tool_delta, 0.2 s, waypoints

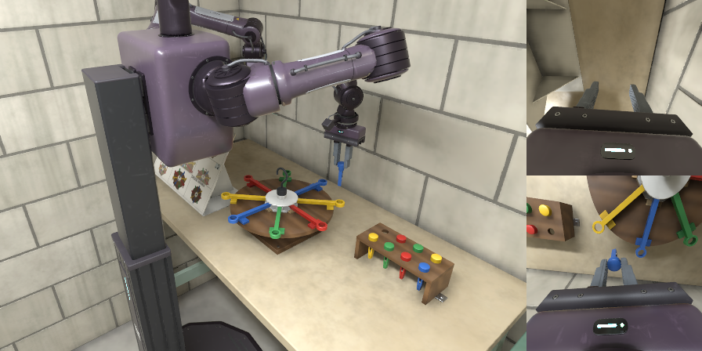R 234 523 1055, 0 100 -1, -76 0 65, 24. L -37 472 1434, 0 100 0, 84 0 55, 56. Base. Camera 743, 0 47 88, 100 1 0

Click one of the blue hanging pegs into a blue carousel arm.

R479573506500500550476 L501500501500500501500 B500500500
